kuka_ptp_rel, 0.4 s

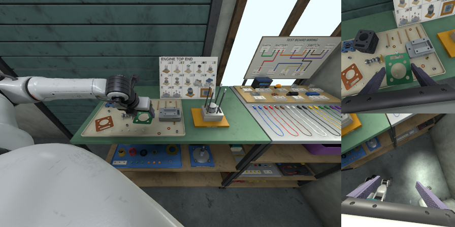R joints -27 129 46 102 -54 93 -142, 405 -302 299, 0 0 -100, 0 -100 0, 128. L joints 104 86 -108 136 -122 81 81, 415 399 116, 45 24 -86, 48 -88 0, 91. Torso joints 390. Base. Head 34 42. Camera 139 47 506, 62 42 -67, 56 -83 0

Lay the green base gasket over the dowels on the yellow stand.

R: PTP_REL {A1 -0.26, A2 0.16, A3 -0.01, A4 -0.28, A5 0.00, A6 -0.08, A7 -0.16}
L: PTP_REL {A1 -0.05, A2 -0.24, A3 -0.07, A4 -0.26, A5 0.03, A6 -0.08, A7 0.02}
L: GRIP(81.3)
SET_base({forward 47.8, left 0.0, turn_left 0.00})
